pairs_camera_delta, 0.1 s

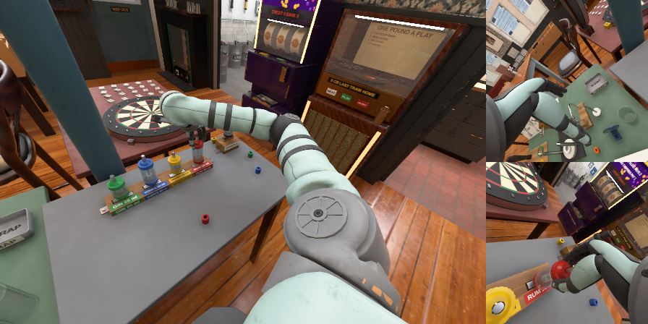R -165 -69 644, -10 74 67, 33 -61 72, 34, tips 13 16 105, 17 63 106, 3 62 106. L -505 114 140, -11 74 66, 79 47 -40, 81, tips 13 10 103, 18 -89 104, 3 -90 105. Base. Head -52 37. Camera 516, 11 -74 -67

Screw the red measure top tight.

R: position x=+0 y=+1 z=+1 rotation rx=+0.1 ry=-1.1 rz=-1.0 grip=+1 thumb thumb_x=+0 thumb_y=-1 thumb_z=+0 index index_x=+0 index_y=+1 index_z=+0 middle middle_x=+0 middle_y=+1 middle_z=+0 | L: position x=+0 y=+0 z=+0 | base forward=+0 left=+0 turn_left=+0.0
